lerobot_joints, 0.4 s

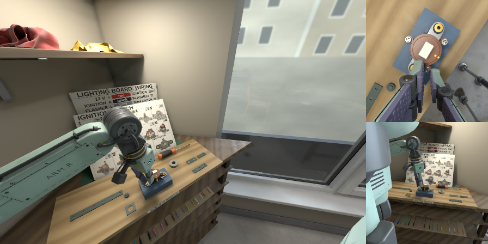R joints -59 100 57 131 -116 -98 -26, 550 -77 103, 10 -14 -98, -80 -60 0, 8. Torso joints 585. Base. Camera 236 -44 483, 77 -43 -47, -48 -87 0
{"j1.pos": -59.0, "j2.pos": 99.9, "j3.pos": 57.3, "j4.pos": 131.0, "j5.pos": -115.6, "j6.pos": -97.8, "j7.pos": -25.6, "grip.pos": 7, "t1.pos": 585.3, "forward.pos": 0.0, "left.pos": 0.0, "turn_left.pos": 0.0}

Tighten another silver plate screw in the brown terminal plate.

{"j1.pos": -61.3, "j2.pos": 107.6, "j3.pos": 59.3, "j4.pos": 132.7, "j5.pos": -116.4, "j6.pos": -92.3, "j7.pos": -48.6, "grip.pos": 10, "t1.pos": 585.9, "forward.pos": -0.1, "left.pos": 0.1, "turn_left.pos": 0.0}
